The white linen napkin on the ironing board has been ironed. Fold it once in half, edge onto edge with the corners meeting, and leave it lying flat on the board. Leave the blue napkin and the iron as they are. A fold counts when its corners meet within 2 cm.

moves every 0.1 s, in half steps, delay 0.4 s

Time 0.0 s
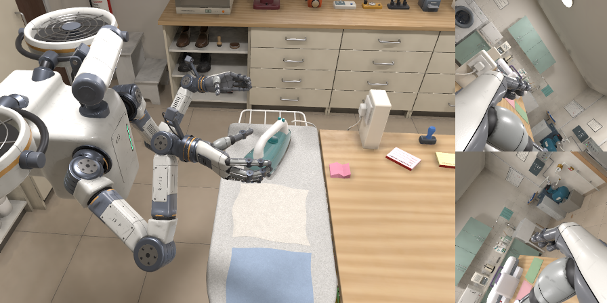C541 R519641417595494530530506405096t515488623i521606624m504606625r487607622l472604602e459693383 L505675539539483409411518459096t515512623i521394624m504394625r487393622l472396602e432733533

hold
R500496500 L500496500
R500486500e500486500 L500486500e500486500
R500474500e500472500 L500474500e499472498
R500462500e500462500 L500462500e500462500
R500454500e504456503 L500454500e502458504
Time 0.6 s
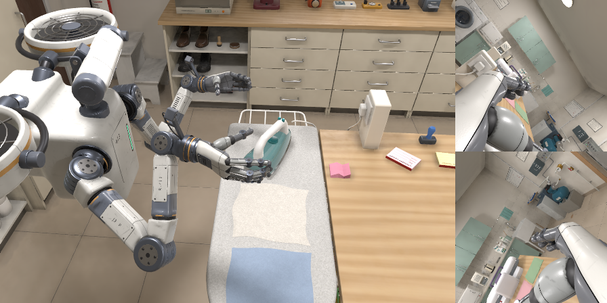C541 R519640417595494530530506405096t515488623i521606624m504606625r487607622l472604602e459693383 L505674539539483409411518459096t515512623i521394624m504394625r487393622l472396602e432733534

R500450500e506452503 L500448500e503456505
R500454500e503456501 L500454500e502458504
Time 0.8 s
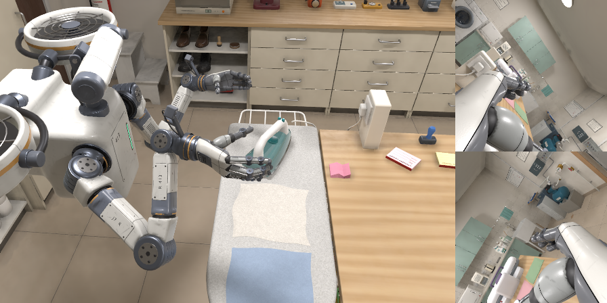C541 R519637417595493530530506405096t515488623i521606624m504606625r487607622l472604602e459690383 L505671539539483409411519459096t515512623i521394624m504394625r487393622l472396602e432730534

R500458500e500460500 L500460500e500460500
R500460500e500460500 L500462500e499460498
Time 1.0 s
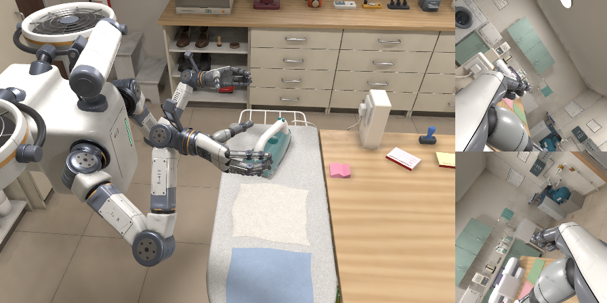C541 R519634417595494530530506405096t515488623i521606624m504606625r487607622l472604602e459688384 L505668539539483409411518459096t515512623i521394624m504394625r487393622l472396602e432728534

R500460500e500460500 L500460500e499460498
R500460500e499460498 L500460500e500460500
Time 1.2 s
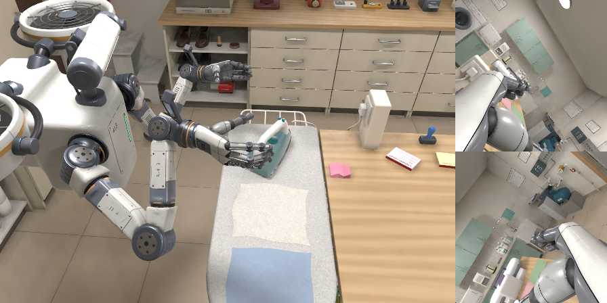C541 R519628417595494530530506405096t515488623i521606624m504606625r487607622l472604602e460682384 L505662539539483409411518459096t515512623i521394624m504394625r487393622l472396602e432723534

R500460500e499460498 L500460500e500460500
R500462500e499462498 L500462500e499460498
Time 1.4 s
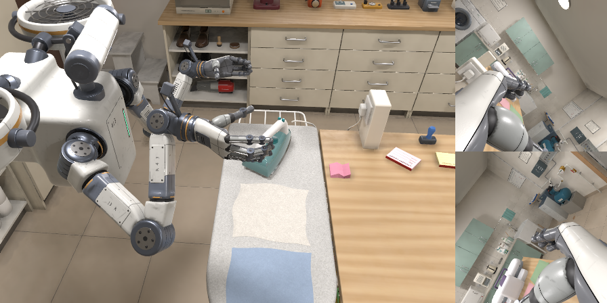C541 R519624417595494530530506405096t515488623i521606624m504606625r487607622l472604602e460678384 L505657539539483409411519459096t515512623i521394624m504394625r487393622l472396602e432718535

R500462500e498462501 L500462500e499460498
R500460500e500460500 L500460500e500458500
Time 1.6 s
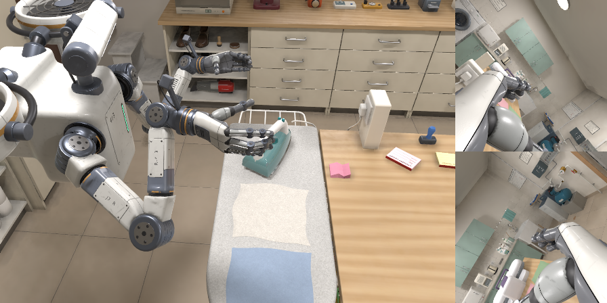C541 R519618417595494530530506405096t515488623i521606624m504606625r487607622l472604602e460671384 L505652539539483409411518459096t515512623i521394624m504394625r487393622l472396602e432712534

R500460500e500460500 L500460500e500460500
R500462500e497462499 L500462500e499460498
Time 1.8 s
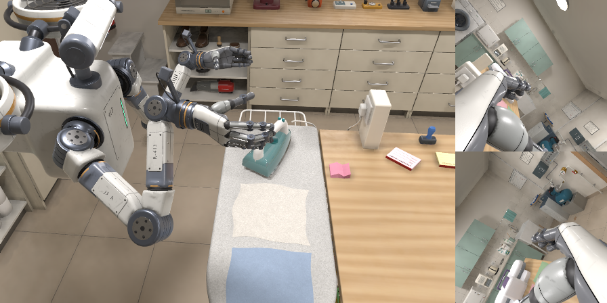C541 R519614417595494530530506405096t515488623i521606624m504606625r487607622l472604602e460667384 L505648539539483409411519459096t515512623i521394624m504394625r487393622l472396602e432707534

R500472500e493468495 L500472500e496462493
R500484500e494480497 L500486500e496476493
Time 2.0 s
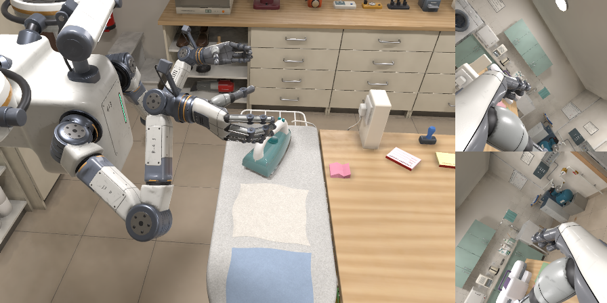C541 R519610417595494530530506405096t515488623i521606624m504606625r487607622l472604602e460664384 L505644539539483409411519459096t515512623i521394624m504394625r487393622l472396602e432705534

R500496500 L500496500
hold
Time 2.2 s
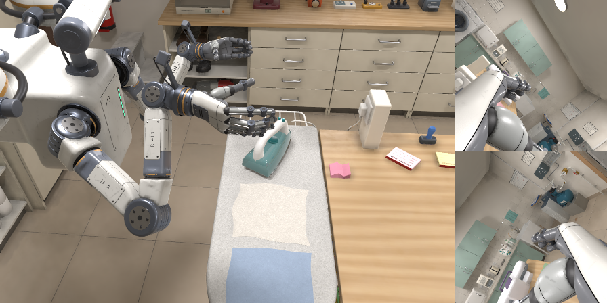C541 R519606417595494530530506405096t515488623i521606624m504606625r487607622l472604602e460660384 L505640539539483409411518459096t515512623i521394624m504394625r487393622l472396602e432700534

hold
hold
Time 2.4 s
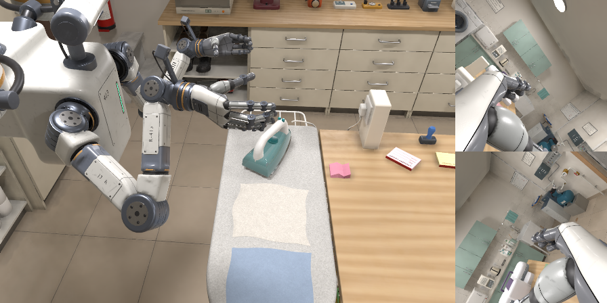C541 R519603417595494530530506405096t515488623i521606624m504606625r487607622l472604602e459655383 L505637539539483409411519459096t515512623i521394624m504394625r487393622l472396602e432695533

hold
hold
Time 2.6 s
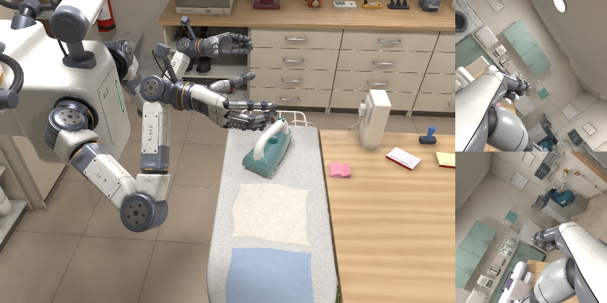C541 R519603417595494530530506405096t515488623i521606624m504606625r487607622l472604602e458656383 L505637539539483409411518459096t515512623i521394624m504394625r487393622l472396602e432695533

Li501500500r500508501l500501501
Li502500500m501500500r500538496l502520507
Lm502500500r502563471l505552498
Li502500500r502554450l507563471
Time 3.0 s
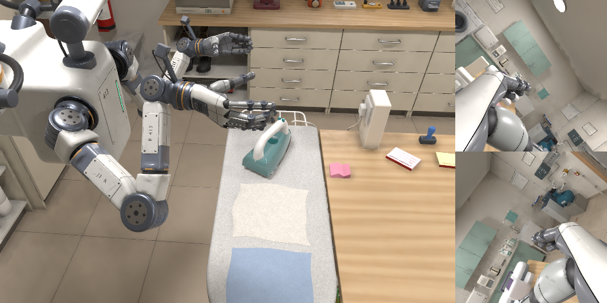C541 R519603417595494530530506405096t515488623i521606624m504606625r487607622l472604602e459656383 L505637539539483409411518459096t515512623i521394624m504394625r487393622l472396602e432695533

Lr502527451l505542452
Lr501505473l502514464
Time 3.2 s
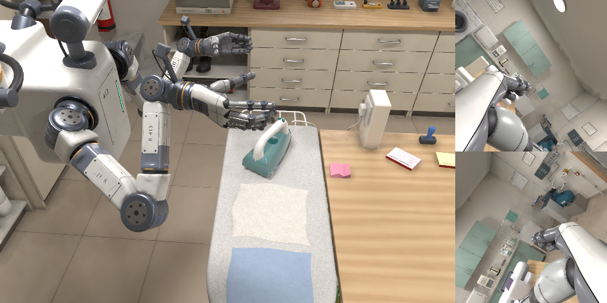C541 R519603417595494530530506405096t515488623i521606624m504606625r487607622l472604602e459656383 L505637539539483409411518459096t515512623i522395624m504394625r487398622l472397603e432695533

Ll500500482
Lr501500498l500499495
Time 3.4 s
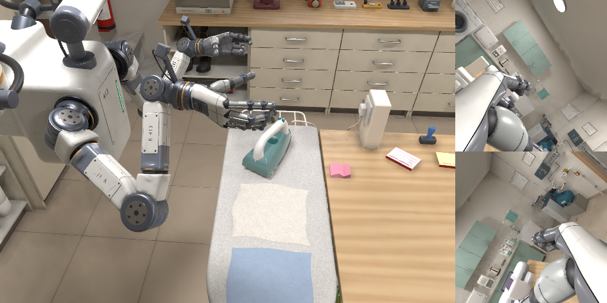C541 R519603417595494530530506405096t515488623i521606624m504606625r487607622l472604602e459656383 L505637539539483409411518459096t515512623i523395624m505394625r488447606l475434607e432695533

Lr500500498
Ri501500500r500492501l500499501 Ll501500498
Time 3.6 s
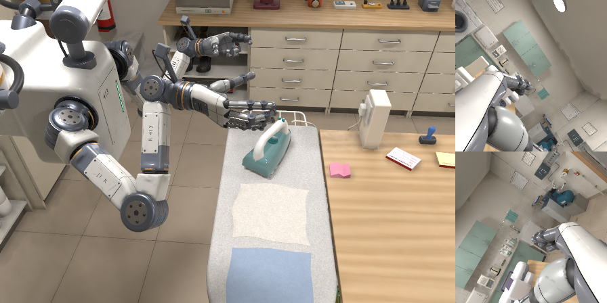C541 R519603417595494530530506405096t515488623i521606624m504606625r487607622l472604602e459656383 L505637539539483409411518459096t515512623i524395624m506394625r489460571l479463570e432695533

Ri502500500m501500500r500462496l502480507 Ll501500499
Rm502500500r502437471l505448498
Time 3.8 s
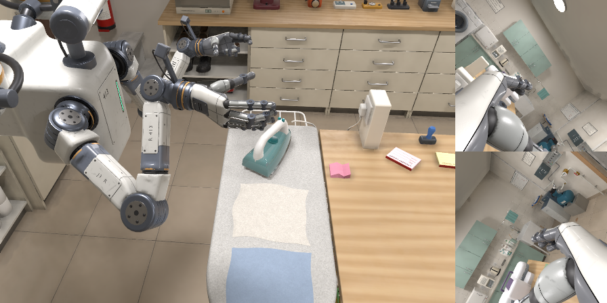C541 R519603417595494530530506405096t515488623i521606624m504606625r487607622l472604602e459656383 L505637539539483409411518459096t515512623i524395624m506394625r490460568l478462562e432695533

Rm502500500r502446450l507437471
Ri501500500r502473451l505458452
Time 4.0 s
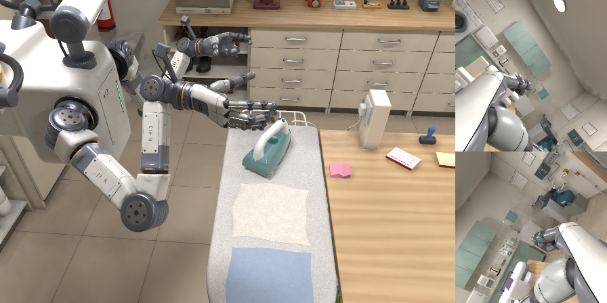C541 R519603417595494530530506405096t515488623i521606624m504606625r487607622l472604602e459656383 L505637539539483409411518459096t515512623i524395624m506394625r490460567l478461561e432695533

Rr501495473l502486464
Rl500500482
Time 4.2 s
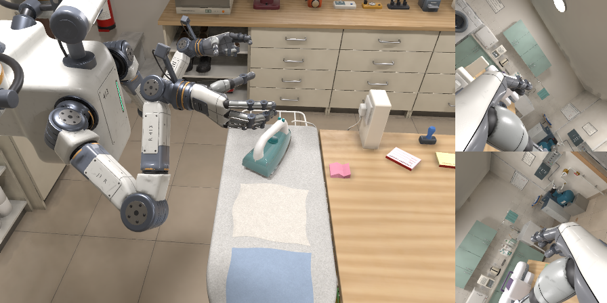C541 R519603417595494530530506405096t515488623i523605624m505606625r487567616l474581609e459656383 L505637539539483409411518459096t515512623i524395624m506394625r490460566l479461560e432695533

Rr500501497l500501495
R500508504494498501500t500511501i500485501m500488500l501501496 L503500485506498499500t500489501i500515501m500512500
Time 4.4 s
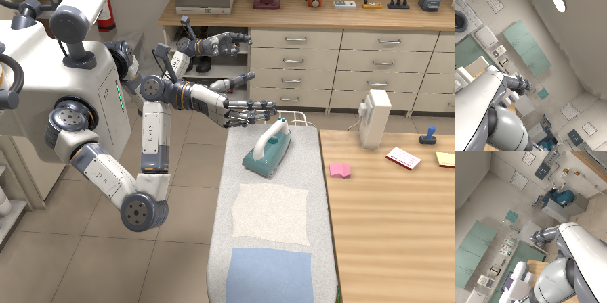C541 R519603417595494530530506405096t515488623i523606624m506606625r489541584l478543589e459656383 L505637539539483409411518459096t515512623i524395624m506394625r490460566l479461560e432695533

R501524511482496505500t500512501r500500499 L508500460518494500500
R500538513472494508500t500513501i500487500m500488500 L512502442526492498500t500487501i500513500m500512500e478504505
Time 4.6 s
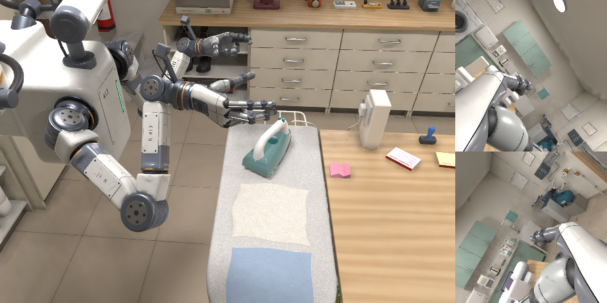C541 R519603417595494530530506405096t515488623i524605624m506606625r490540568l478538564e459656383 L505637539539483409411518459096t515512623i524395624m506394625r490460566l479461560e432695533

R499542516470494507500t500512500i500490500m500488500 L514506436529492499500t500488500i500510500m500512500e475504509
R499542516470494507500t500512500i500495500m500488500 L511510440529492499500t500488500i500505500m500512500
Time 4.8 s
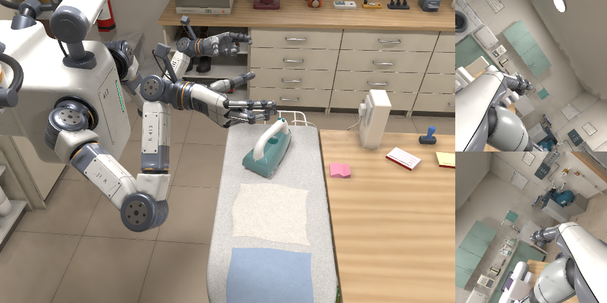C541 R519603417595494530530505405096t515488623i524605624m506606625r490540567l478539561e459656383 L505637539539484409411519459096t515512623i524395625m506394625r490460566l479461560e432695533

R499546516471494509500t500505500i500495500m500495500 L510512443529492499500t500495500i500505500m500505500
R499548516471494509500t500504500i500497500m500496500 L510516443529492499500t500496500i500503500m500504500e477500508
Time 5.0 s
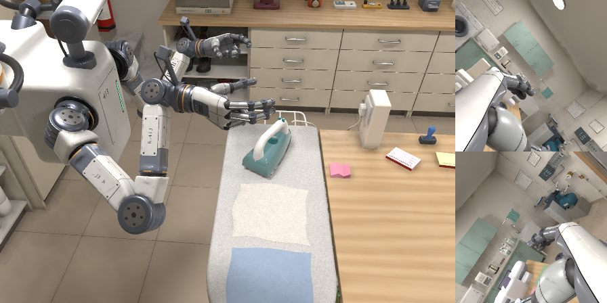C541 R519607419595499532532498405080t515498624i524591626m506596625r490540566l479539560e457656382 L506637534541491409412523458081t515502624i524409626m506405625r490460566l479461560e431695532

R498550517470492507500t500506500i500496500m500497500r500500499 L509520443528492497500t500493500i500504500m500503500l500499499e473500509
R497550515471492506500t500502500i500499500m500498500 L505524450528492497500t500497500i500501500m500502500l500499500e483504493
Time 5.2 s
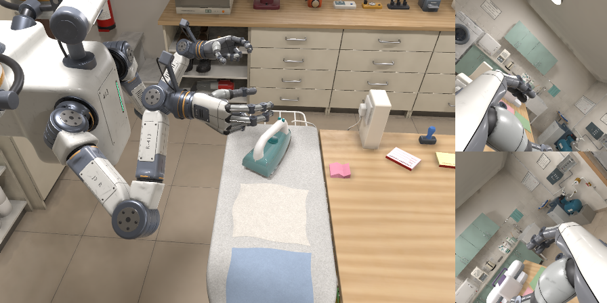C541 R519613421594506535535485408064t515507624i524585626m506587625r490540566l479539560e453658379 L508639525544503410414529458064t515493624i524415626m506414625r490460566l479461560e428696533

R497552515472494508500t500508499i500495499m500495499l500500499 L505528450529492499500t500492499i500505499m500505499r500499499l500500499e487504489
R496552514471494509500t500498500i500501500m501500500l500500501 L505530450529492499500t500502500i500499500m501500500r500499500l500500501e481500503
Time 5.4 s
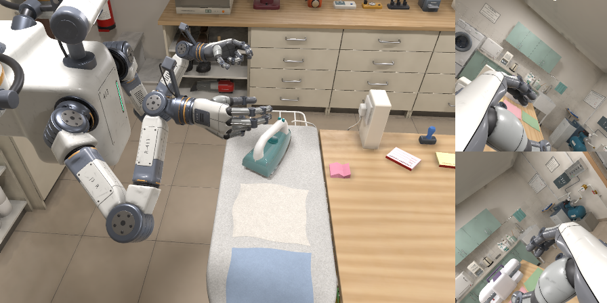C541 R519617423593512535537479410060t515509624i524584625m506585625r490540566l479539560e452659378 L509640520547510412415533459061t515491624i524416625m506415625r490460566l479461560e428696532

R496554514470494507500t500498500m500501500l500500501 L504532452529492499500e479500502
R494556514470494507500 L504534455528492497500r500500501e485504488
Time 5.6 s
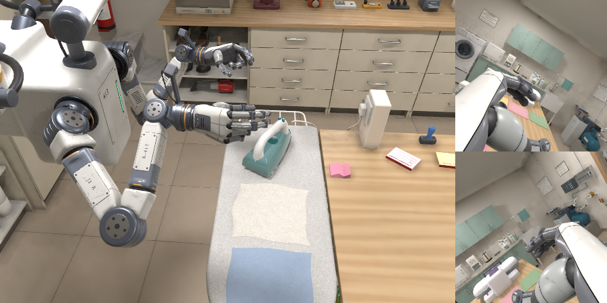C541 R519623425591518537540469414055t515512624i524582626m506583625r490540566l479539559e448660375 L510643515549518415417538460055t515488624i524418626m506418625r490460566l479461559e424696534

R493558513472494508500m500501500 L503538458528494497500m500499500e483504493
R495560512472494508500 L504540460529494499500e481500499
